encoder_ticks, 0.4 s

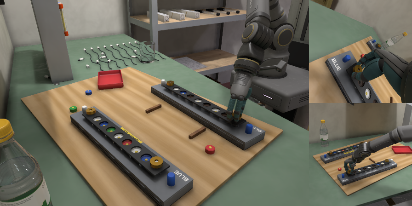R joints 11 26 49 110 -60 24 52, 473 251 71, 0 -1 -100, 90 44 -1, 21, tips 14 22 105, 17 55 105, 3 56 105. Torso joints 461. Base. Camera 911 654 411, -38 -80 -47, -90 44 -3
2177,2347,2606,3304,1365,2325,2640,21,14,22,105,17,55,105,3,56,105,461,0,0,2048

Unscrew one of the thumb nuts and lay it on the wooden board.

2428,2641,2903,3224,1472,2431,1983,6,14,35,101,17,48,103,3,53,104,461,0,0,2048
